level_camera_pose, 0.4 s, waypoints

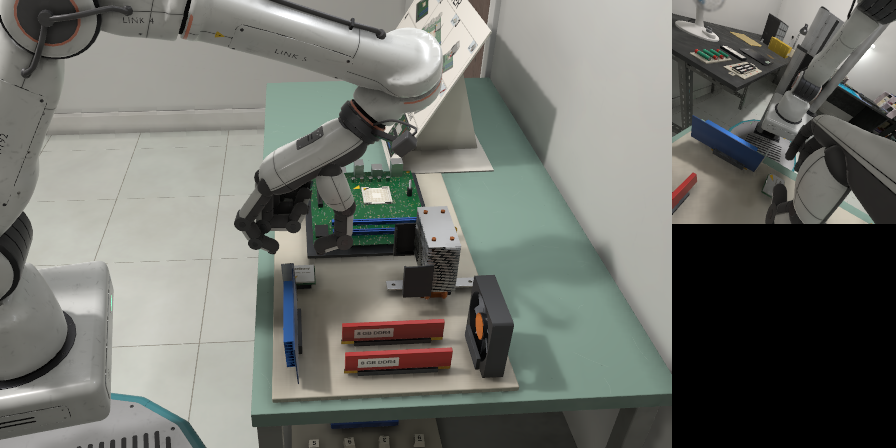R -54 580 738, -5 99 -12, -100 -6 -5, 28, tips 23 32 154, 23 101 156, 9 62 106, -14 57 94, -30 55 85. Base. Camera 644, 0 58 81, 100 0 0
R486645434495599488400494495028t500500500i500500500m500500500r500500500l500500500 B500500500

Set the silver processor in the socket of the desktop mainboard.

R488656434
